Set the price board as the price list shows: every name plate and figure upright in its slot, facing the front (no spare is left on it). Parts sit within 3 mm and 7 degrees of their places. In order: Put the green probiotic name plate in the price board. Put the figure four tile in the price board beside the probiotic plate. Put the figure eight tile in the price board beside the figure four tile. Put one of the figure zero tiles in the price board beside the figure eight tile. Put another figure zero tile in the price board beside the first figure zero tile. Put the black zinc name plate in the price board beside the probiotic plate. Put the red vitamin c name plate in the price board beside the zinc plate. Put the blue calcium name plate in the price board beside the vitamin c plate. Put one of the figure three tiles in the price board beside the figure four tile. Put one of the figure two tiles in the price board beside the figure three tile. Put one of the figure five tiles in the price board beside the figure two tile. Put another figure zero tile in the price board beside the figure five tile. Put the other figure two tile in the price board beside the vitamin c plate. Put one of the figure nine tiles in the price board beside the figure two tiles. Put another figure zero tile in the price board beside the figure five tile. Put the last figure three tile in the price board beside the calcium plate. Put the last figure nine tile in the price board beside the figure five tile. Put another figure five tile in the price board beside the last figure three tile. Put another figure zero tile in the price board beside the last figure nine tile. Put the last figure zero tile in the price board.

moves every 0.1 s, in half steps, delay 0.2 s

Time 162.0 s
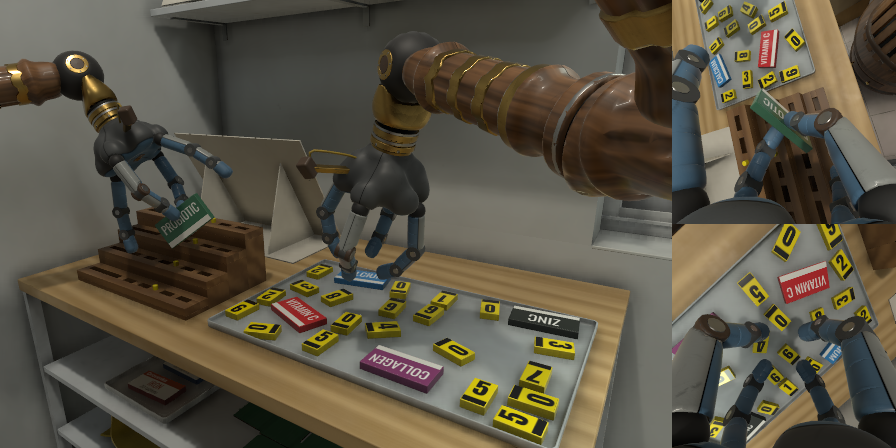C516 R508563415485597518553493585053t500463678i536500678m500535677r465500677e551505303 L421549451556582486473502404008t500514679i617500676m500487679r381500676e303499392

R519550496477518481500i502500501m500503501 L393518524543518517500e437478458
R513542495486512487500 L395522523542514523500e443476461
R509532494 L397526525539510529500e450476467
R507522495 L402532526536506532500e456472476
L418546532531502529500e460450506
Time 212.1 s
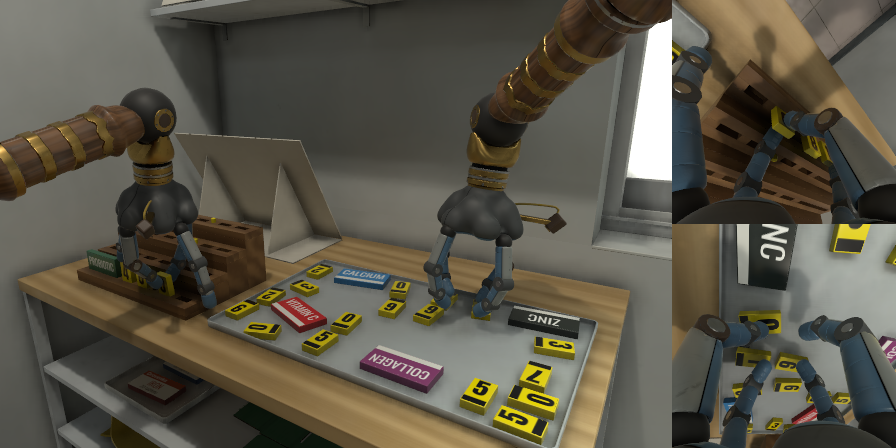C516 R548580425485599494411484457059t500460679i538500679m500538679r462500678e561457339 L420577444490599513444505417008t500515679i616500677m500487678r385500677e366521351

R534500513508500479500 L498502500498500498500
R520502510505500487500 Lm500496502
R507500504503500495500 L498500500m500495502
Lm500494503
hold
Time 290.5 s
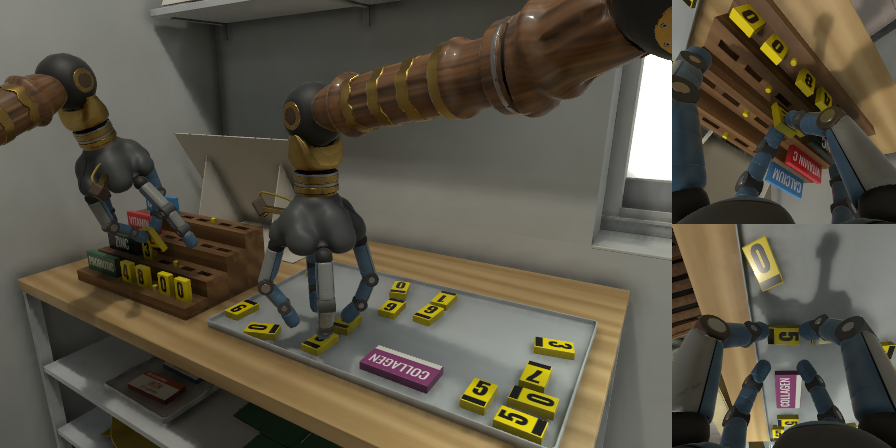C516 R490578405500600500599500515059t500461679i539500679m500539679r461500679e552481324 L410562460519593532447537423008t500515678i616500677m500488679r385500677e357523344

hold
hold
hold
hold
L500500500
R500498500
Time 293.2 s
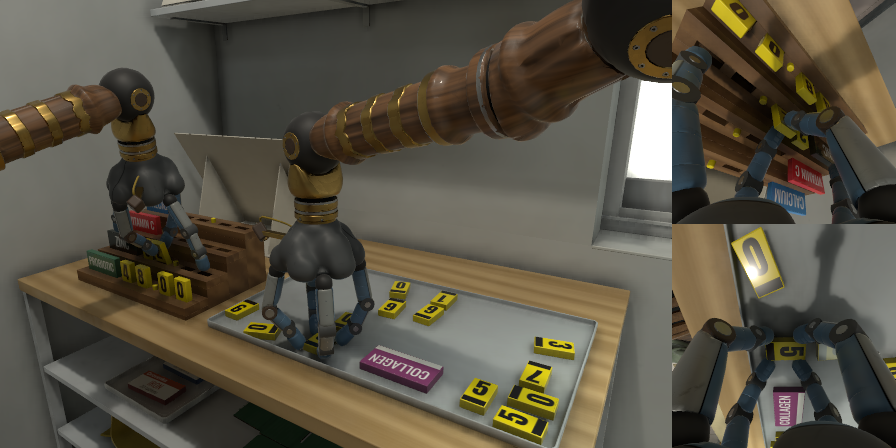C516 R490585405500600500599500516042t500469678i531498678m499531678r468501678e550483325 L413568463493598521445514417008t500515678i616500677m500488679r385500677e351514372

R498474498 Lt500502500m500499500
Ri494504498m503495498r507496497 Lt500501500m500496501
L498502498t500500499
Li502500499m501495501r498500499
Lm501494501
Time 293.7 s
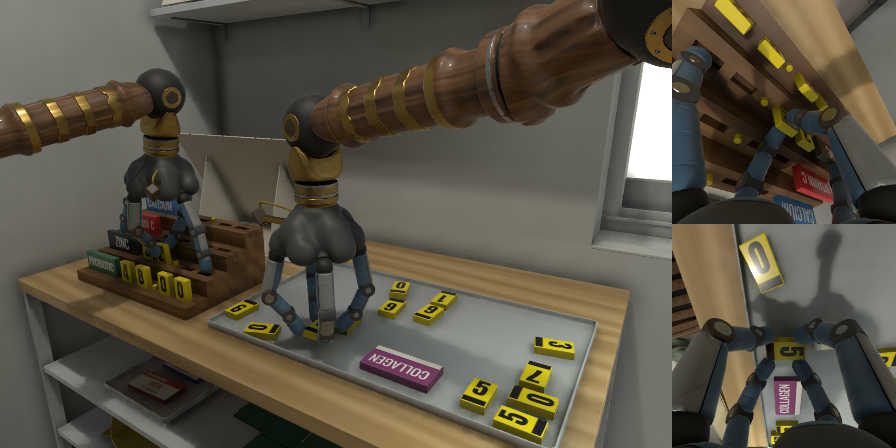C516 R490580405500600500599500516043t500469678i531499678m499531678r468501678e551482325 L414569464486599510445501416010t500518679i616500677m499489678r385500677e353510380

Lm501493502
R498496500r507495497 L500496498
R499482504500490500500 L505472497m501492504
R500468510502478500500e513472523 L513446497498498498500t500502500m501489504
R503462517504460501500e520456529 L537438489490482481500i510500495m500494501r490500495
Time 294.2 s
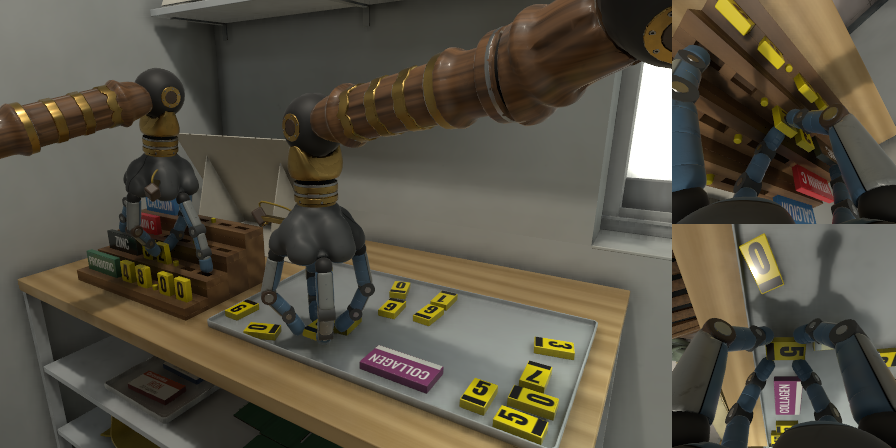C516 R490580405500600500599500517043t500469678i531499678m499531678r468500678e551482325 L414568464487599510445501416013t500518678i617500676m499485678r383500676e353510380

R504462521506442501500e524450530 L565442483481464463500t500501500i516500491m500499499r485500492
R503464523511434504500e526450522 L580454480474454458500i517500490r479500487
R503468525515434505500i493504497m504495498e529452510 L587464478469452463500i515500490m500502499r482500488
R506470530523436507500e529458496 L593470477464452470500t500500501i512500492r487500490
R506472530529440510500e531464480 L599476476460452477500i510500492m500501500r493500495
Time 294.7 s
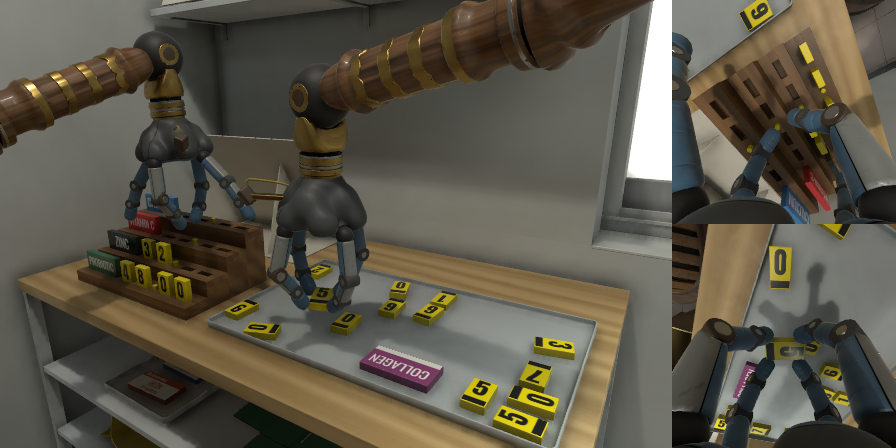C516 R491569412496600508575498566043t500469678i531499678m499531678r468500678e559468331 L433553460514599493474496403021t500519678i635500666m500479679r363500664e359508386

R508476530534446511500 L603482477455452488500r496500497
R507478534545452512500 L603486475453454498500
R507480534552460515500 L604490473454458506500r499500499e576446555
R505482534555468520500 L602494471454462515500i501500499
R504488529551478519500m505495498 L587496474459470520500
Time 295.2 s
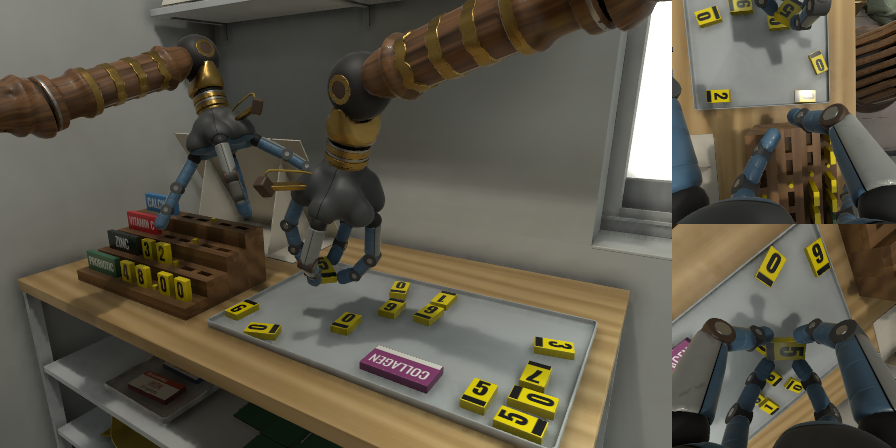C516 R492564422479592532539478589043t500469678i531499678m499531678r468500678e566462323 L459548453529590466513462409020t500520679i645500658m500480679r355500658e372501394

R503492525545488520500 L571500476467478522500
R499492522541494521500e492532453 L561502480471482520500
R499492524531498517500e491526474 L554504477478486516500
R497492524522500511500 L546504475490492510500
R496492518513500507500 L526504483497496505500
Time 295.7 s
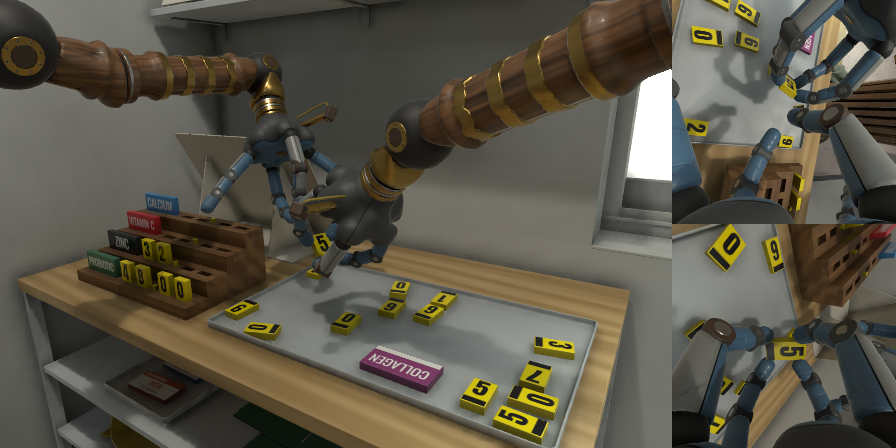C516 R493560432457565563533446578043t500469678i531499678m499531678r468500678e567469304 L482548446523578442543439434020t500520679i646500657m500480679r354500658e399480407

R497496505 L508500493
hold
hold
hold
hold
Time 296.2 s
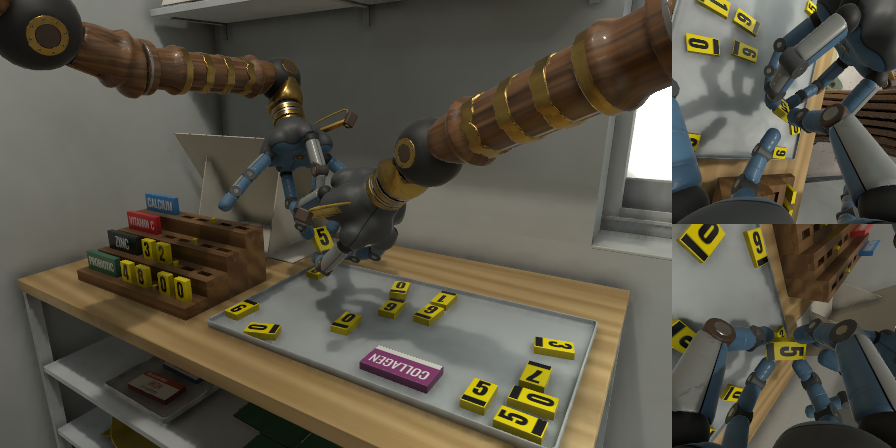C516 R493559434455560566534443575043t500469678i531499678m499531678r468500678e567469305 L486549444522578441546439436020t500520679i646500657m500480679r354500658e403477407

L497496497
R495500497 L495496497
hold
hold
Rt499504499i493505497m505495498
hold
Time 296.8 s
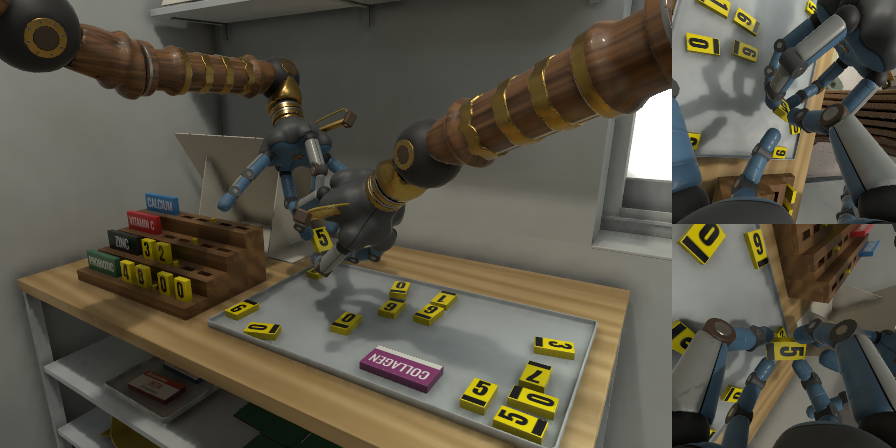C516 R492559434455560566534443575043t500469678i531499678m499531678r468500678e567469305 L486549444522578441546439436020t500520679i646500657m500480679r354500658e403478407

L499502496
L502514490
L505522485498502500500
L506522483
L505516485
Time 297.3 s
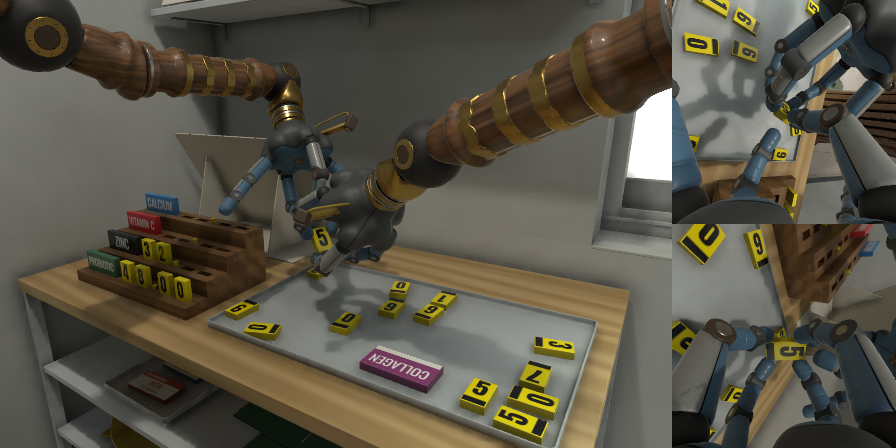C516 R492559434455560566534443575043t500469678i531499678m499531678r468500678e567469305 L487552442521577440546438436020t500520679i646500657m500480679r354500658e405477406

L501514486
L500508492t500495500m500505500
L497502493t500494500
R496496499t500502499i496503498m503497499r505497498 L497498495t500494500m500506500
Rt500501500i499501500m501499500r501499500 L497498495t500500499m500506499
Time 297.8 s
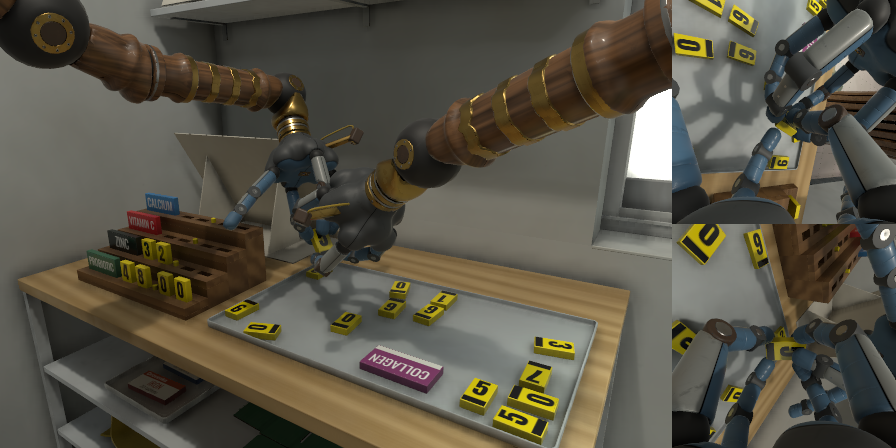C516 R492559434455560566534443575043t500469678i531499678m499531678r468500678e567469305 L489556440521577440545438436014t500516680i646500657m500483679r354500658e406477405

R498494500t500499500i501500500m500501500r499500500 L497496497m500506500
Rt500498500i502500500m500502500r499500500 Lt500497499m500502499
Rt500498500i502501500m501502500r498499500 Lt500492498i498500502m500504497r502500502
R497498497t500497500i503501500m501503500r498499500 Lt500489496i494500505m500508495r508500506
R499496494t500497500i503501500m500503500r497499500 Lt500492496i492500506m500510494
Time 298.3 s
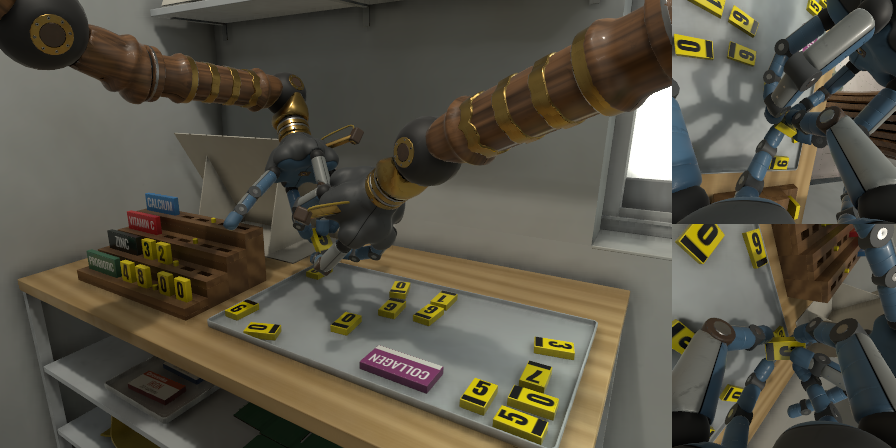C516 R492559434455560566534443575047t500466679i533498678m499533678r466501679e567469305 L489556440521577440545438436009t500515680i646500658m500486680r354500658e406477405

R506490483t500497500m500503500 L494500501i492500506m500512493r508500506
R514484474i502501500m500503500r498500500 L484500509502500498500i492500506m500511494r508500506
R514482474i502501501 L470490518506500499500i492500505r508500505
R508482479498500500500t500499500i502501501m501502501r499500500 L459484520514500503500i492500505r508500505
R509486488496502499500r499500500 L459484512522502505500i492500505r508500505
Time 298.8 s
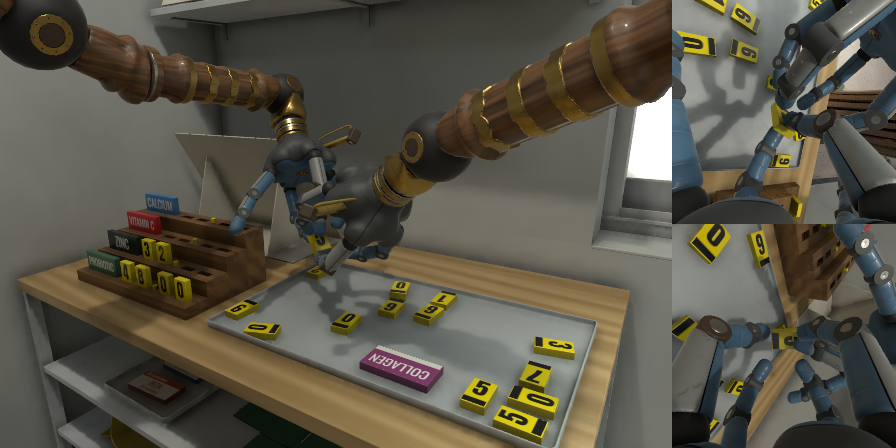C516 R495556430455560566534443575055t500463679i536500678m499537678r463500679e569466300 L486555442521579442545439435007t500513679i634500667m500486679r367500668e403478405

R510488492494502501500i501500500 L463488500525504507500i493500504r508500505
R514490491494502501500i501500500 L468490497527504508500i493500504r508500504
R516492491492504500500 L468490497527504506500i493500504r509500504e459534481
R519496498484508501500 L458490497533506507500r507500504e452538477
R525500509471516500500 L444488496541512509500i495500503m500511494r505500503
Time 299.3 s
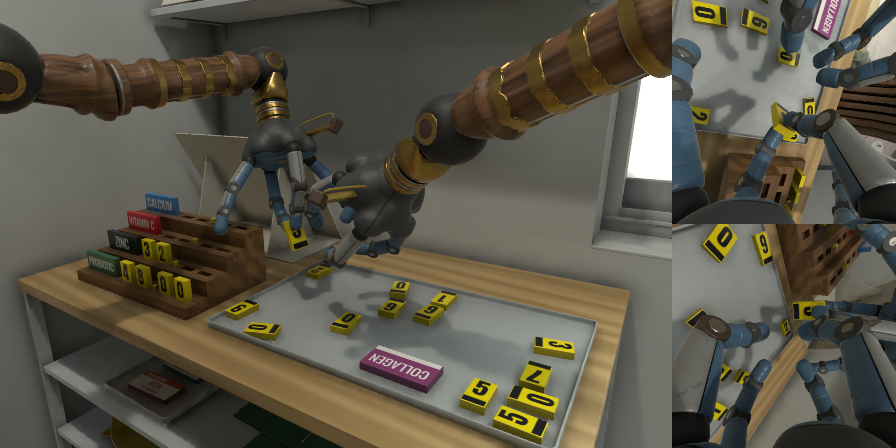C516 R500553427456563564537448577057t500462679i538500679m500538679r462500679e572461299 L476553445516591462546459421007t500513679i623500673m500486679r380500674e389492399

R529506518461522500500 L433488496547516510500i495500503
R533512527455528499500 L423488496551524511500
R537518537452534496500e488480596 L413490496551534511500
R535522538452536494500e481478606 L411492495545540510500
R533524538457534493500e473482607 L415496496537544510500
